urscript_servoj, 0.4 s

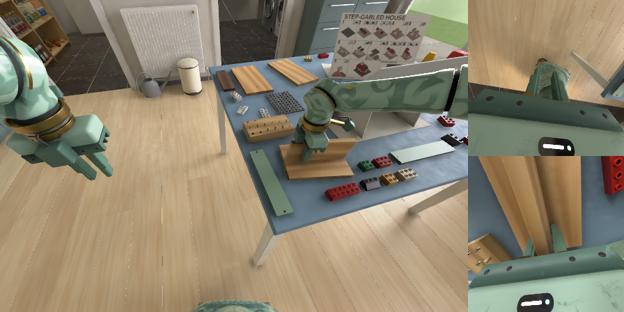R joints 114 34 -123 88 -105 79 -66, 564 -231 39, 1 -7 -100, -100 -6 0, 22. L joints 119 68 -95 130 138 -114 115, 399 279 181, 1 0 -100, 25 -97 0, 22. Torso joints 232. Base. Head 0 50. Camera 190 0 481, 64 0 -77, 0 -100 0
servoj([1.9872, 0.5877, -2.1429, 1.5393, -1.8288, 1.3861, -1.1449]) # right
rq_move(205) # right
servoj([2.0729, 1.1864, -1.6642, 2.2719, 2.4075, -1.9903, 2.0001]) # left
rq_move(204) # left
set_torso([0.232])
set_base([0.000, 0.000, 0.0000])
set_head([-0.0015, 0.8737])

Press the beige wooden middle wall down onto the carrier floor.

servoj([1.9401, 0.5116, -2.1514, 1.5000, -1.8475, 1.3682, -1.0871]) # right
servoj([2.0700, 1.1821, -1.6640, 2.2631, 2.4064, -1.9898, 1.9955]) # left
set_base([0.000, 0.000, 0.0002])
